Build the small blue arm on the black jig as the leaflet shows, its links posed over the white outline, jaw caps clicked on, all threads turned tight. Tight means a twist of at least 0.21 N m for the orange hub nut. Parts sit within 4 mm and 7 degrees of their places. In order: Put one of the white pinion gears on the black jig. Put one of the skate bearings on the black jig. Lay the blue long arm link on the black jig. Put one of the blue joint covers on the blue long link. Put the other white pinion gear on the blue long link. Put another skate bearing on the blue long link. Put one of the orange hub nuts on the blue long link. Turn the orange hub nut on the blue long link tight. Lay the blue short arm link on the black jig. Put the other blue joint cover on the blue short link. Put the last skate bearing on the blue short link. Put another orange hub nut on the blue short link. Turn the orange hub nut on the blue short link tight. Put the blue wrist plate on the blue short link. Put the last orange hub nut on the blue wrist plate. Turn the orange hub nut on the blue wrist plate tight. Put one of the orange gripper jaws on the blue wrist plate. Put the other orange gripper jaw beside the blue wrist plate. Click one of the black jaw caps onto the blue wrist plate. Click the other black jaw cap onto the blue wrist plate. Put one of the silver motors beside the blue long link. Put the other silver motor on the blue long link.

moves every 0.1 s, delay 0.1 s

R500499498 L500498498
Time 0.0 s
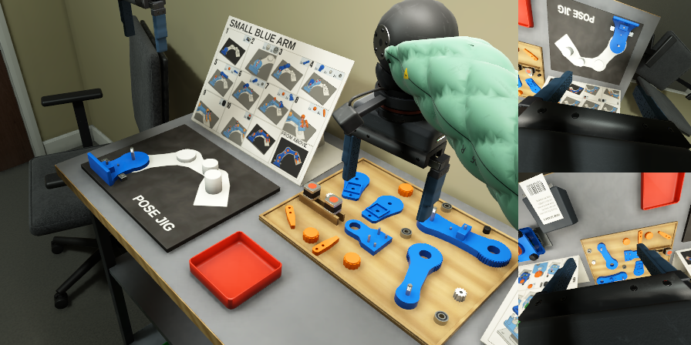C535 R546600378500600500432500573110e563561254 L445587486500600500432500573110e321550466

B502500500
B506500500
B511500500
R501500500 B516499500
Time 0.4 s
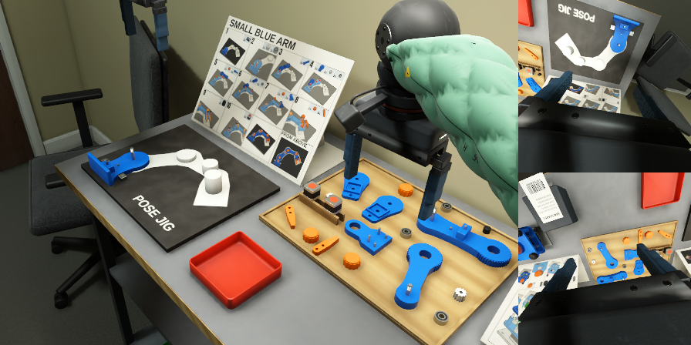C535 R546600379500600500432500573110e564561255 L446586487500600500432500573110e322550467

B520499500
B525500500
B527500500
B528499501
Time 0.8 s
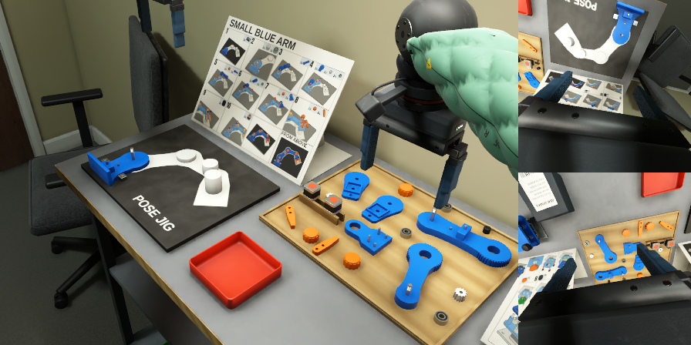C535 R554600386500600500432500573110e571561261 L454587494500600500432500573110e329550473

B528499501
B527499500
B525499500
B521500500
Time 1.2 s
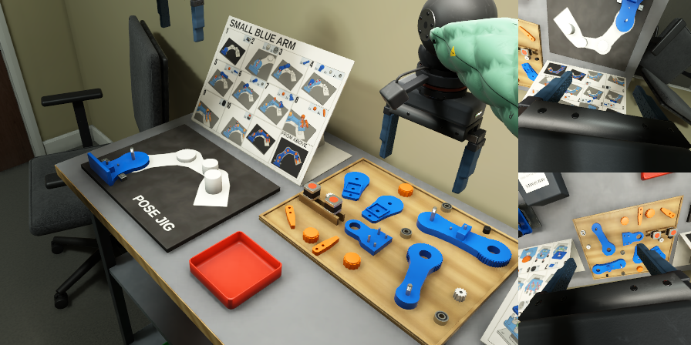C535 R563600394500600500432500573110e580561269 L462587502500600500432500573110e337550480

L499498498 B518500500
B513500500
B506500500
hold
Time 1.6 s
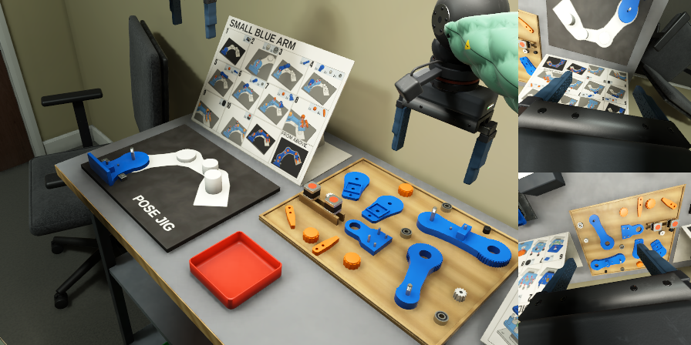C535 R568600399500600500432500573110e586561274 L467587507500600500432500573110e342550485

hold
hold
hold
hold
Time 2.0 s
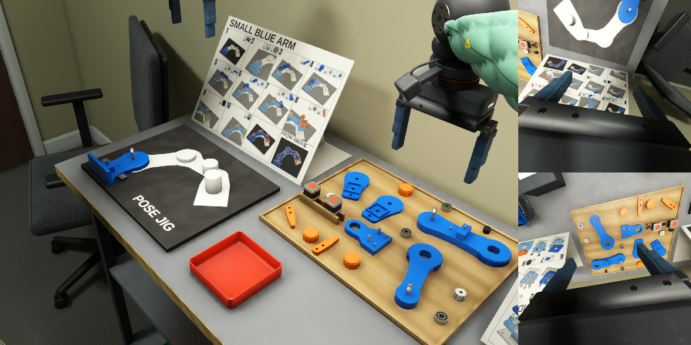C535 R568600398500600500432500573110e586561274 L467586506500600500432500573110e343550486

R500499496 L503499497
R497497489500501500500 L506497493500501500460
R494495475500503500500 L517497485500502500460
R491495462500505500500 L529497477501503500460
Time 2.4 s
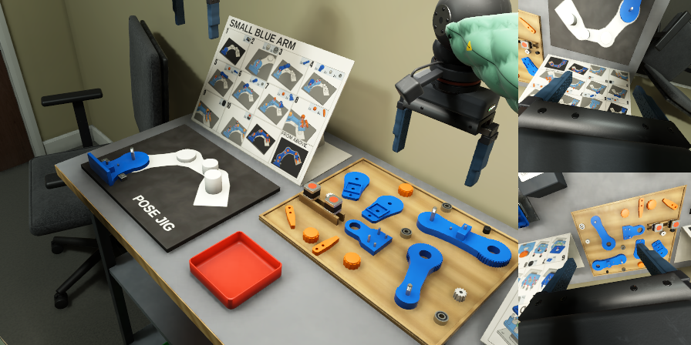C535 R567600396500600499433500574110e586561272 L470587505500600500432500574109e344550486

R489494449501507500500 L541499469501504500460e544489503
R487493442501508500500 L548501465500505500460e550488502
R485492438500508500500 L551509463500505500474e555493502
R484493438499508501500 L550518465500505499500e554500502
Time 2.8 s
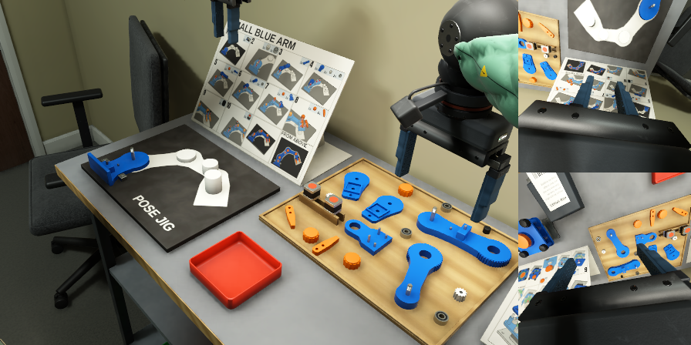C535 R562597373501600501441500581110e585562253 L488587491499600500437500578033e360545487

R484493439499509501500 L546528468500505499500e553505501
R484492440500509500500 L544534469500504500500e552508500
R486493446500507500500 L541538470500504500500e551513500
R487493451499507501500 L542541469500505499500e552515499
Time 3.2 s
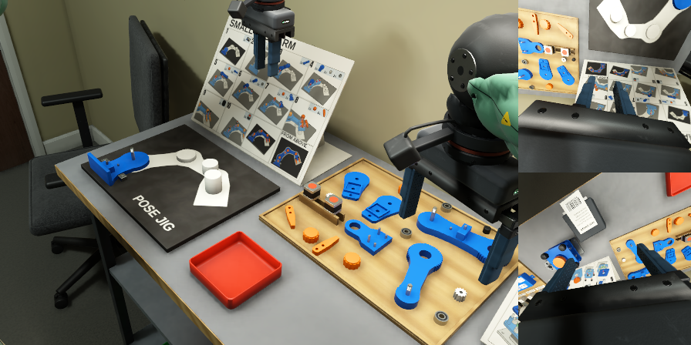C535 R556595347501600501452500588110e580565229 L509601477499600500443499582034e380546487

R489495462499505501500 L541540471500504499500e550516497
R492496475499503500500 L540540472500504499500e552516494
R495497486499502500500 L539543473500504499500e552520493
R497497495 L536544474500504499500e549523492
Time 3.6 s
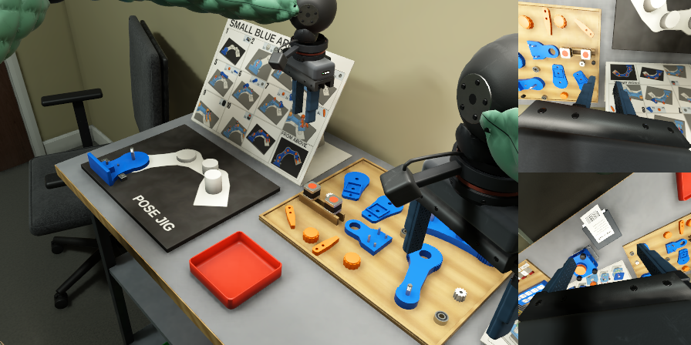C535 R552594332500600500458500591110e574568213 L528620464500600500448499586034e401551485

R497498499 L530546478500504499500e544525492
L524546483500503499500e537527493
L515545489e528526495
L506542494
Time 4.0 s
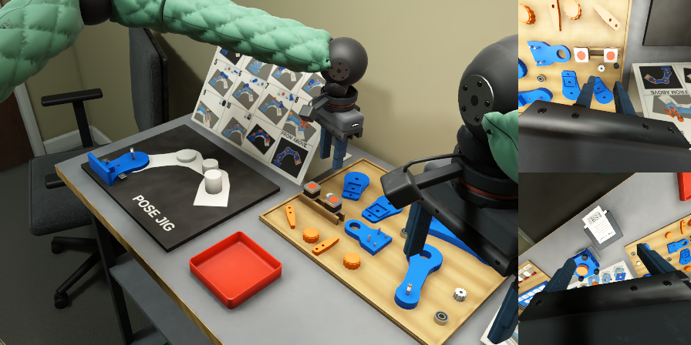C535 R552594332500600500458500591110e574568212 L541641455500600500453500588034e418560482

R498498500 L501533497
L499524500
L498513500500501500500
L499505500
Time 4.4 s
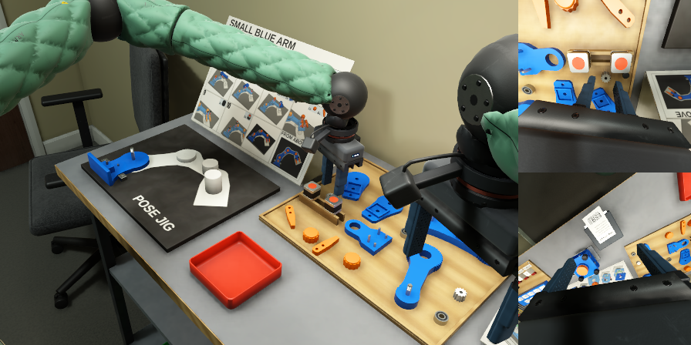C535 R552593332500600500458500591110e574568212 L542655454500600500453500588034e422568482

L499500500
hold
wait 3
R498498500 L498498500
R497497500 L498497501
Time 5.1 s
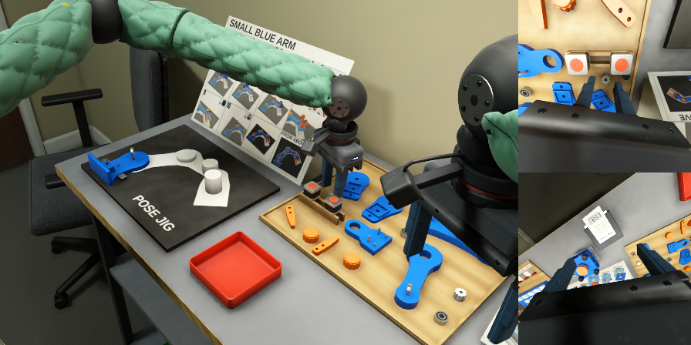C535 R552593332500600500458500591110e574568212 L542656454500600500453500588034e422569482

L498497501
hold
R498498500
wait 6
L498502500
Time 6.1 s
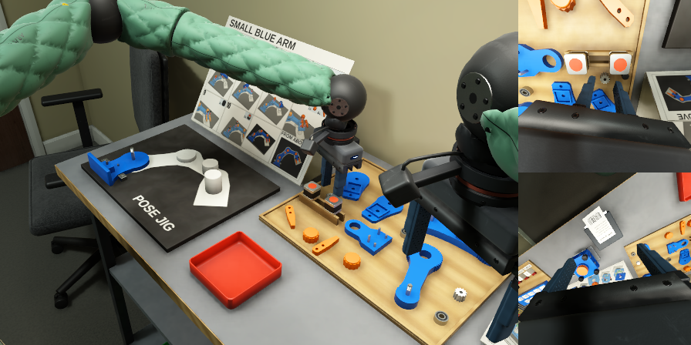C535 R551593332500600500458500591110e574568212 L542655454500600500453500588034e422569482

L498506500
L498509500e507507498
L498510500e507507498
L499508500
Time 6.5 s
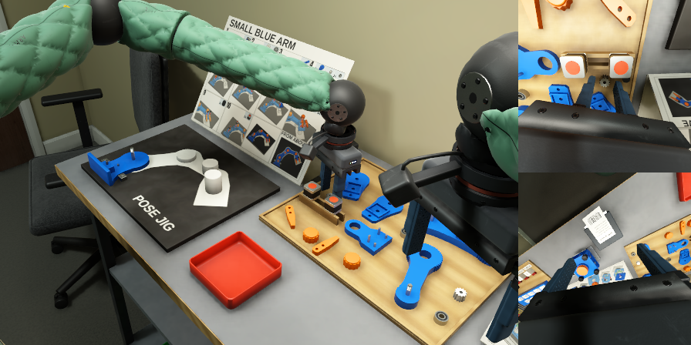C535 R551593332500600500458500591110e574568212 L542658454500600500453500588034e422570482

L499506500
hold
hold
L498498499500500499466
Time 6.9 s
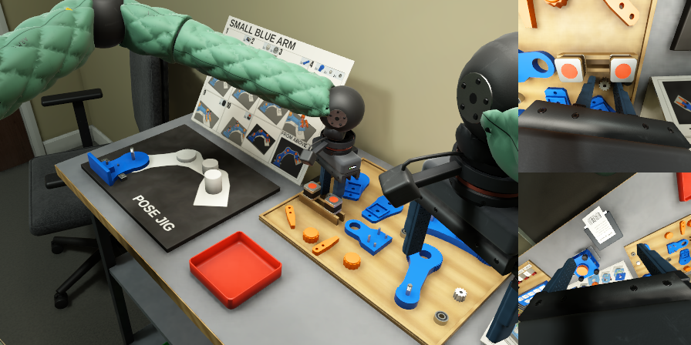C535 R551593332500600500458500591110e574568212 L542661454500600500453500588034e423572482

hold
hold
hold
hold
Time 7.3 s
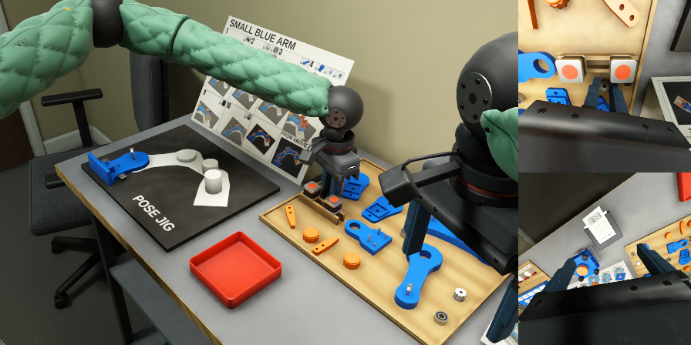C535 R551593332500600500458500591110e574568212 L542661454500600500453500588017e422571482

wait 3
L499496500
L499491500
L497480501
L494470501e499490499
